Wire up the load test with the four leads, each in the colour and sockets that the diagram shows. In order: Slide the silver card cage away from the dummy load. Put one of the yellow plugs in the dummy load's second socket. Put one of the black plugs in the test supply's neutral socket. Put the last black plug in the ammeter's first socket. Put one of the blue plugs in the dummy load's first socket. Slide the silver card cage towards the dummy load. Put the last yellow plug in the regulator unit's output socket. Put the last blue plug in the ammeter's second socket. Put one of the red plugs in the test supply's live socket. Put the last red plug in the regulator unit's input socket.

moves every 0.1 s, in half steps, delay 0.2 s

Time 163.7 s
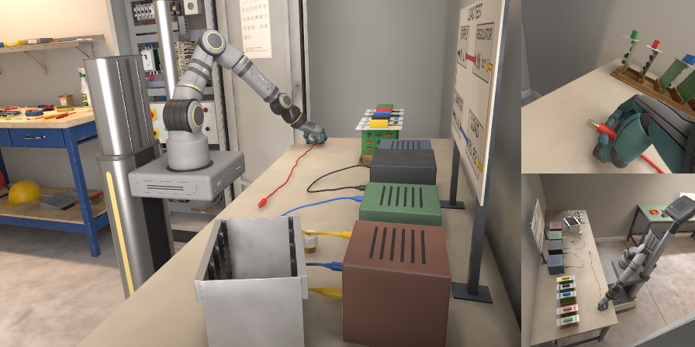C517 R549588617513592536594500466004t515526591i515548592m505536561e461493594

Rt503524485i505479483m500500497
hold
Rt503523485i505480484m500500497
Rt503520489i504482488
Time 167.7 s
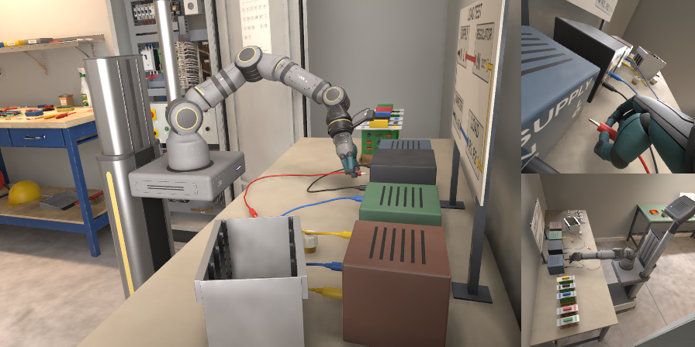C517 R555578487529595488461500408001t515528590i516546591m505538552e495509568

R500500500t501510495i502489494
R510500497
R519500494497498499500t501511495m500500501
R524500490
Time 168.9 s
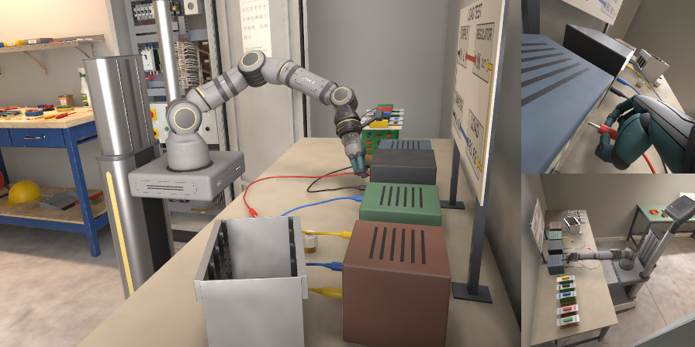C517 R560578485529595487462500408003t513527590i516546591m505538552e497512565

Rt506523486i505480484
Ri505480483
R504500499
R493500504
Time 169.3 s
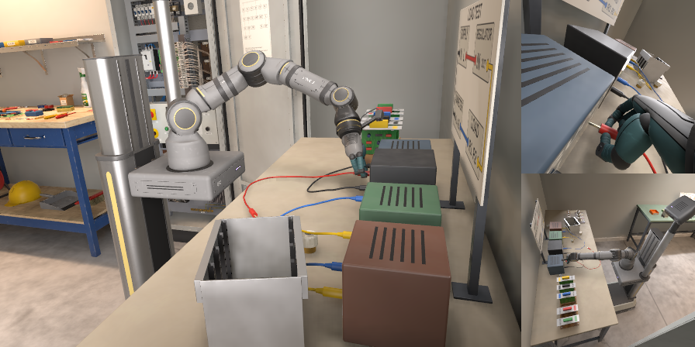C517 R561578485529595488462499407002t513528590i516546591m505538552e497512565

R482500508
R470498511
R468498510t505520488i504482487
R477500507t505516492i503486491m500500499
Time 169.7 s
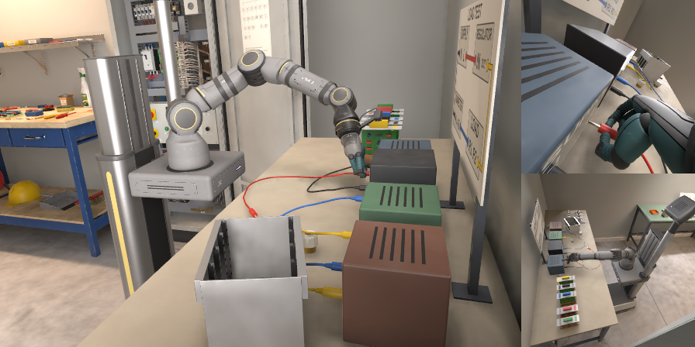C517 R559578486529595488463499407002t514528590i516546591m505538552e496510567

Rt504512495i502489494
Rt503511495i502490494
hold
hold
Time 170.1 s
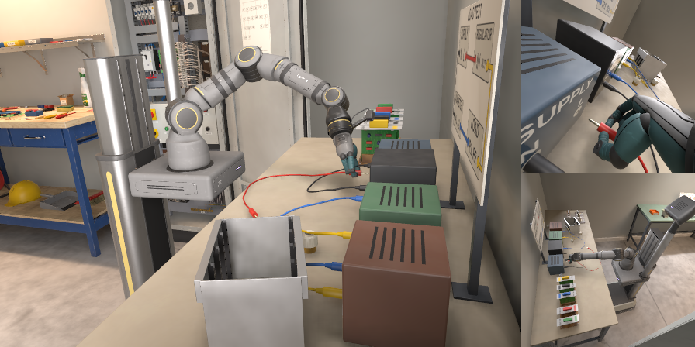C517 R555578487529595488463499407003t516527590i516546591m505538552e494508569

hold
hold
R503498497500496500500
R509498495501490497500
R512498492501486497500m500500501
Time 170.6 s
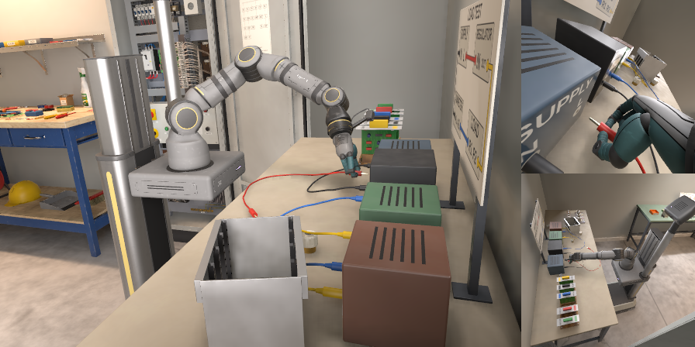C517 R555578487529595488463499407003t517527590i516546591m505538551e494508568

R514498491501486497500
R516498491499486498500
R518498490499488496500
R518500490
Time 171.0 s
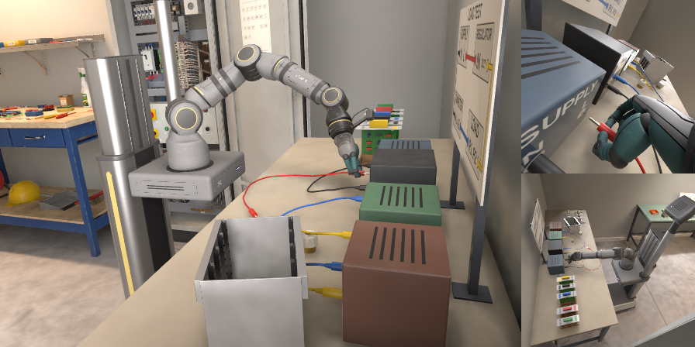C517 R558578486531595490470500405003t517527590i516546591m505538552e494507566

R517500493
R511500494
hold
hold
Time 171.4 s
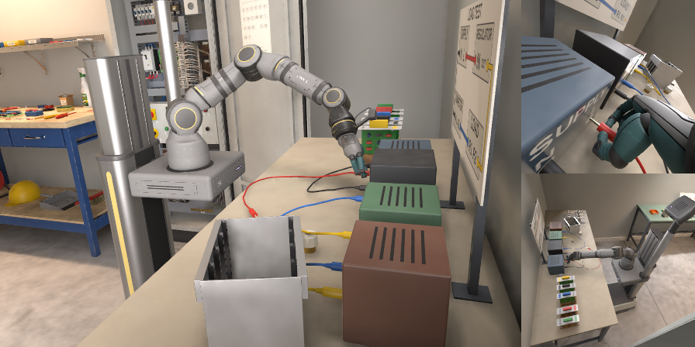C517 R561578485533594491474500403003t517527590i516546591m505538552e495508564

hold
hold
R507498496
R513498494
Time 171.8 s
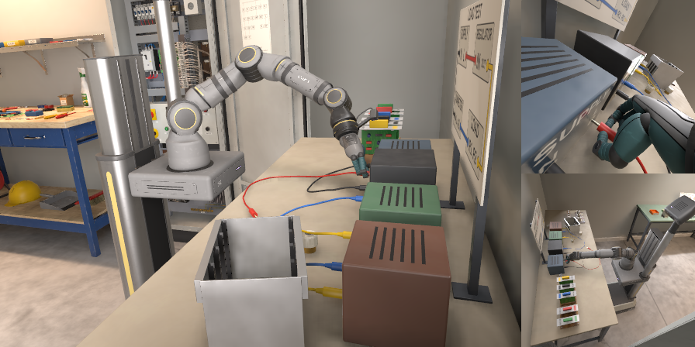C517 R561578485533594491474500403003t517527590i516546591m505538552e495508564

hold
R508500498t501514493i503487492
Rt501517491i503485490
Rt502519490i504483488
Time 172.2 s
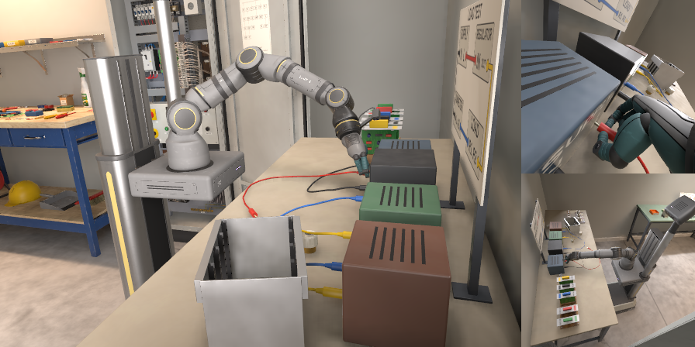C517 R563577484533594491474500403003t516527590i516546591m505538552e496509564

Rt502521488i504482486
Rt503522486i505480484
Rt503523485i506479482
R507500496
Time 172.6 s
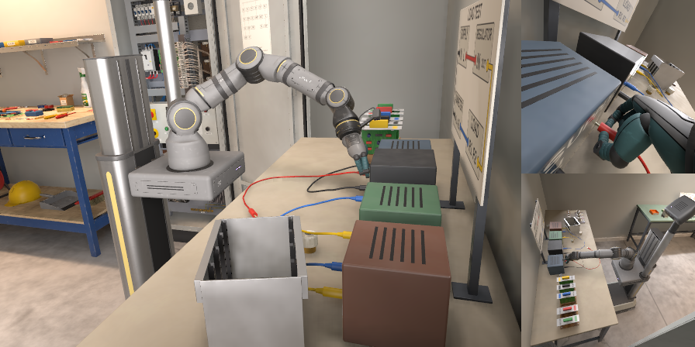C517 R563577484533594491474500403002t516528590i516546591m505538552e496509563

R511500494
R517498493
R518498492
hold
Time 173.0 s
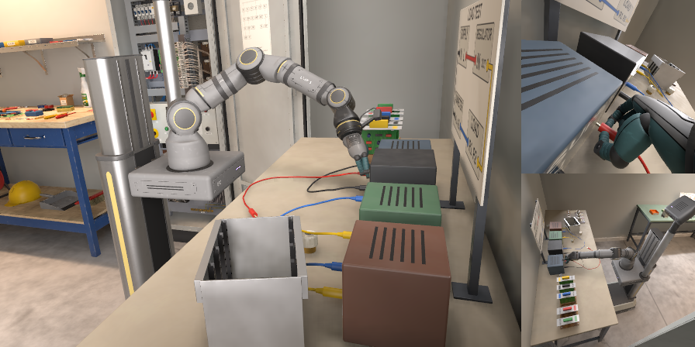C517 R563578484532594491474500404002t515528590i516546591m505538552e496510563

hold
hold
Rt503518490i504483488
R509498495t501507497i501493497
R494498502t500499500i500500501
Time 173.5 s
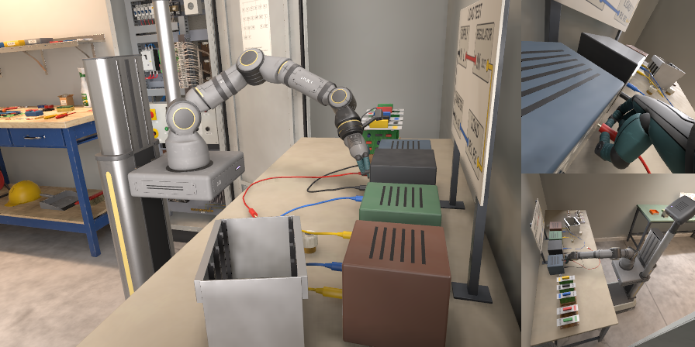C517 R564578484533594491473500404002t514528590i516546591m505538552e497511562

R478498509i500501500
R463498516t501499499i500501499
R455498518t500498499i500501498
R468498512t499495500i499506499m500499501
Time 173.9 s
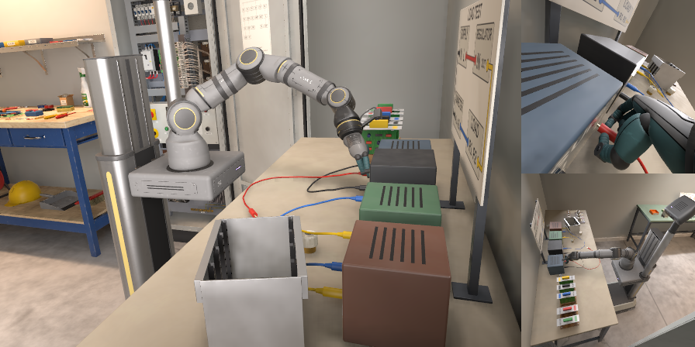C517 R562577485533594491474500403005t514526591i515549593m505538552e495508565

Rt499495500i499508499m500499505
Rt500499500i499506500m500498506
Ri500502500m500499506
Rm500500505
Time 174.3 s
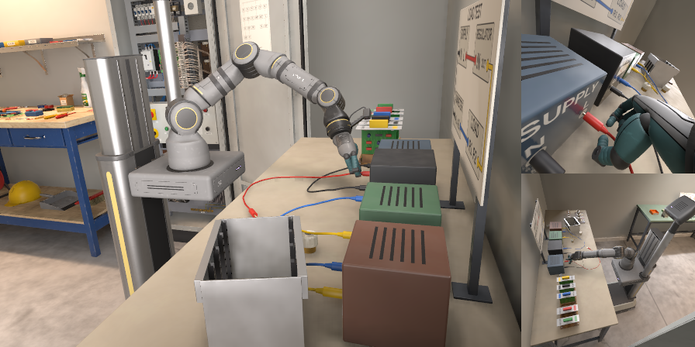C517 R557577487533594491474500403012t514521590i515555591m505537555e493505567

Rt500502501i500498501m500500504
Rt500504501i500496501
Rt501504500i501495500
Rt501503500i501495500
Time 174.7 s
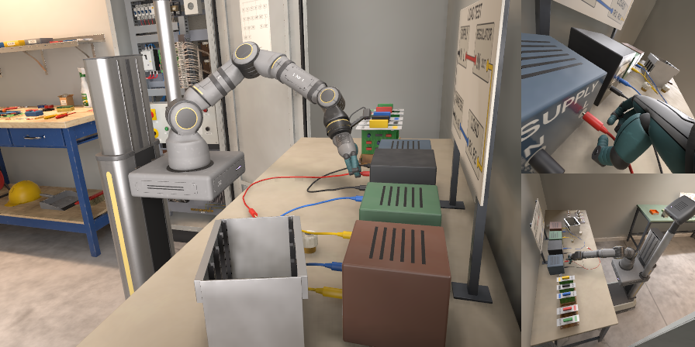C517 R557577487533594491474500403010t514523590i515555592m505536562e493505567

Rt500502500i500495500
Rt500502500i500495500
Rt500502500i501495500
Rt500503500i501495500
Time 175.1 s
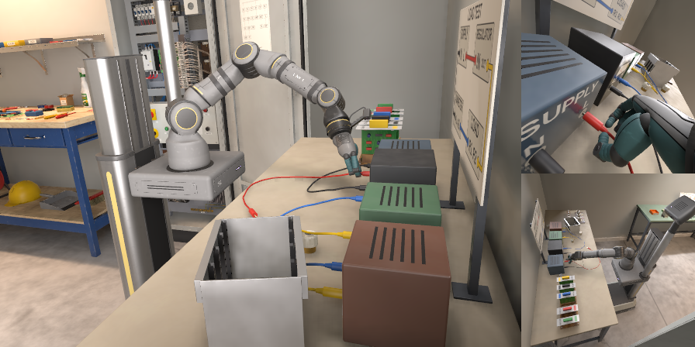C517 R557577487533594491474500403003t515527591i515549592m505536562e493505567

Rt500504500i501495499
Rt500500499i500499499
Rt501510495i502490494m500500499
Rt503519488i504482486m500500497
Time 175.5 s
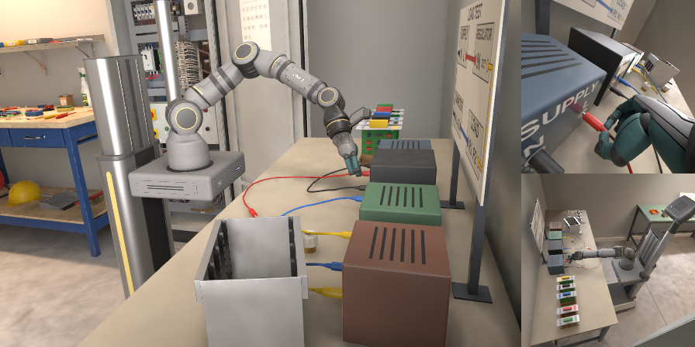C517 R557577487533594491474500403000t515529591i516545593m505536562e493505567

Rt504524483i506478480
R508500498m500500497
R513498496t503522484i505479481m500500497
R521498493t503518488i505482485
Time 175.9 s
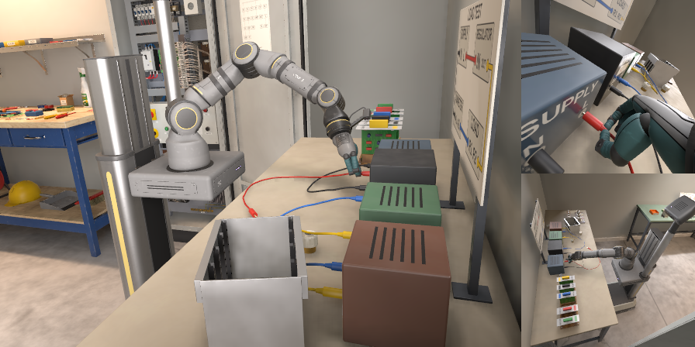C517 R557577487533594491474500403000t515531590i516544592m505536560e493506567

R525498492t503520486i505480483m500500497
R519500494t504522484i506478481
Rt504523483i506477480m500500497
Ri506477479
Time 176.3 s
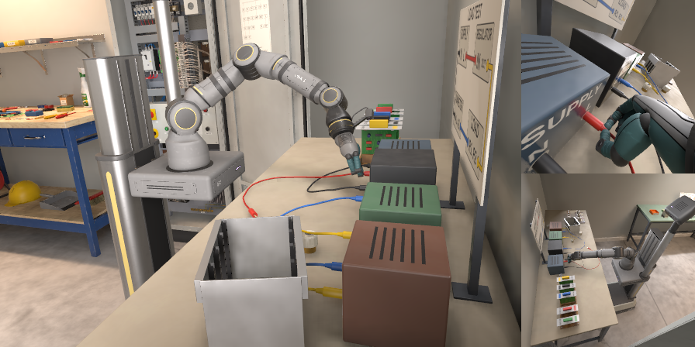C517 R558577486532594491473500404000t514531590i516544592m506536556e494507566

Rm500501498
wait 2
R504498499
R494498502
R492498502
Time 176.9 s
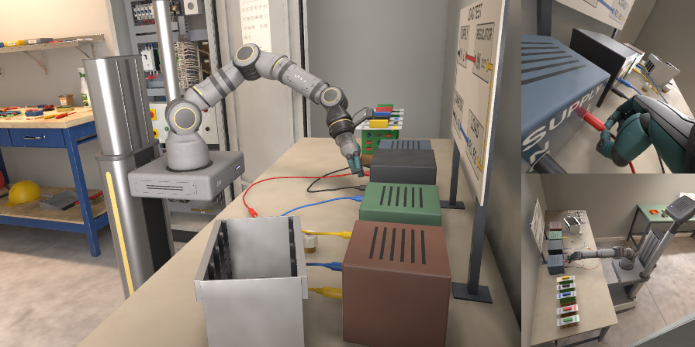C517 R558577486532594491474500404000t514531590i516544592m506537553e494507566

hold
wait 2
Rt504521485i505479481
R494494502t501509494i502492492m500499504
R490482501t500494500i499509498m500501506
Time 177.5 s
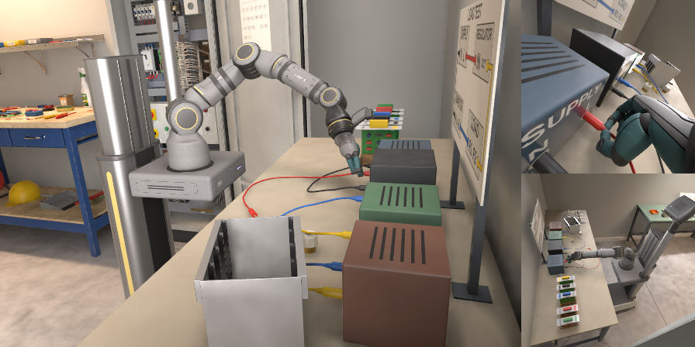C517 R558577486533594491474500403000t514532590i516544592m506537553e493506567

R484464503t499488500i498515499m500501507
R471442507t499486501i498516500m500500505
R460430513t499491501i498509501m500499504
R447430517t500497500i500502500
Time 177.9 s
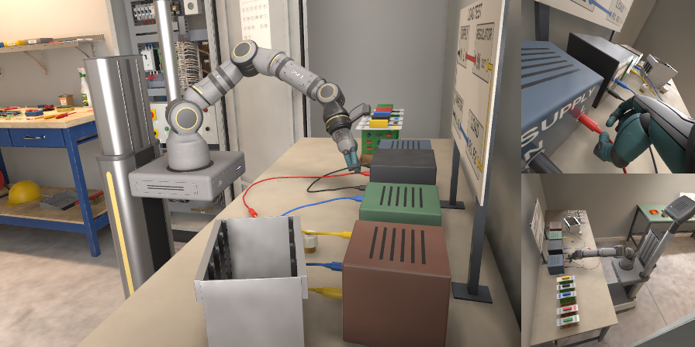C517 R556572487533594491474500403013t514522590i514558591m506538560e490502568

R439438519
R445454519
R458470513
R477484507
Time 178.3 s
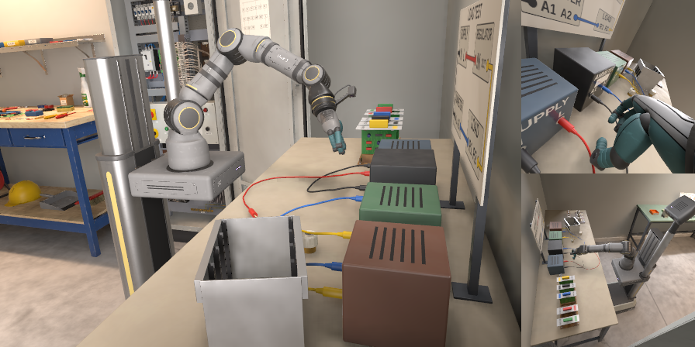C517 R546560491533594491474500403017t514519590i514560591m506537562e480493572

hold
hold
hold
B500499500
